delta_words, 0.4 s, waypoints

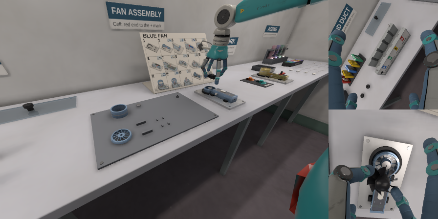R 221 157 558, -1 100 10, 100 1 -7, 38, tips 0 -26 123, 76 0 122, 0 25 123, -76 0 122. L -411 -121 -168, -14 62 77, 98 -1 19, 126, tips 0 73 123, 73 0 123, 0 -73 123, -73 0 123. Base. Head -38 32. Camera 247, 0 52 85, 100 0 0

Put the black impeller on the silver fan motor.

R right 8 down 34 away 10 tipnear 6 close 14t500508497i500500500m500486495r500500500 L right 0 B500500500
